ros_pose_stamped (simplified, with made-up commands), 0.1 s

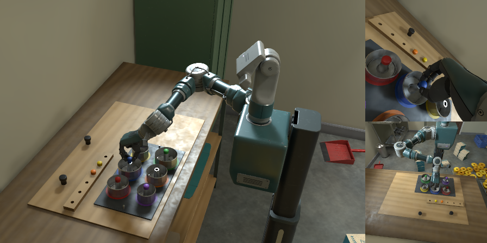R 522 -41 90, 4 -4 -100, 100 4 4, 10, tips 15 32 124, 25 59 125, 5 56 125, -10 43 56, -22 42 50. Base. Camera 20 1081 1135, 21 -79 -58, -96 -28 4
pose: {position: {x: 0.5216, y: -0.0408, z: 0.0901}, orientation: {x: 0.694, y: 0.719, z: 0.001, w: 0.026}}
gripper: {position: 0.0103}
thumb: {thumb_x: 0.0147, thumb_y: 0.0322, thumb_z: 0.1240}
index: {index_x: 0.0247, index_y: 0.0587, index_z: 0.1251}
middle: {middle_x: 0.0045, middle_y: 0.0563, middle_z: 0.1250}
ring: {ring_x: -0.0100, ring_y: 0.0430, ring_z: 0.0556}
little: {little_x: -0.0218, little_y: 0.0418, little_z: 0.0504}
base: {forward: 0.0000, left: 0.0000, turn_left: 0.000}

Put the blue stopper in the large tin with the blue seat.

pose: {position: {x: 0.5214, y: -0.0410, z: 0.0790}, orientation: {x: 0.694, y: 0.719, z: 0.001, w: 0.025}}
gripper: {position: 0.0000}
thumb: {thumb_x: 0.0154, thumb_y: 0.0562, thumb_z: 0.1150}
index: {index_x: 0.0211, index_y: 0.0464, index_z: 0.1200}
middle: {middle_x: 0.0050, middle_y: 0.0435, middle_z: 0.1183}
ring: {ring_x: -0.0103, ring_y: 0.0424, ring_z: 0.0558}
little: {little_x: -0.0212, little_y: 0.0410, little_z: 0.0510}
base: {forward: -0.0001, left: 0.0000, turn_left: 0.000}
